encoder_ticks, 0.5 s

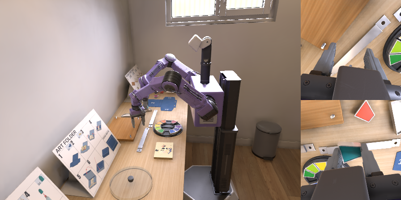R joints 128 32 57 106 -36 -87 88, 470 -108 117, 1 0 -100, -4 -100 0, 42. L joints 140 15 34 99 -20 -67 -5, 500 120 92, 0 -1 -100, -91 -41 0, 60. Torso joints 646. Base. Camera 281 1330 816, 10 -91 -41, -100 -8 -6
3506,2407,2698,3250,1636,1063,3046,42,3640,2222,2430,3180,1822,1286,1987,60,646,0,0,2048

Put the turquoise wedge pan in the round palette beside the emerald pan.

3541,2191,2781,3295,1688,1158,3261,32,3639,2223,2430,3181,1820,1288,1987,60,646,0,0,2048
